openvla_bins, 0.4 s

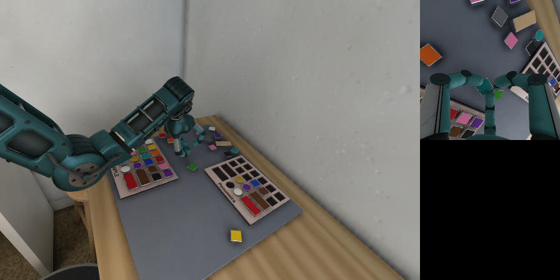R -69 29 683, 26 73 64, 69 32 -65, 27, tips 0 -23 137, 16 9 135, -21 12 137. Base. Camera 476, 12 -81 -58

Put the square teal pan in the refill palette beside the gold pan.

169 143 116 121 178 162 22 128 128 128 128 128 128 128 128 128 128 128 128
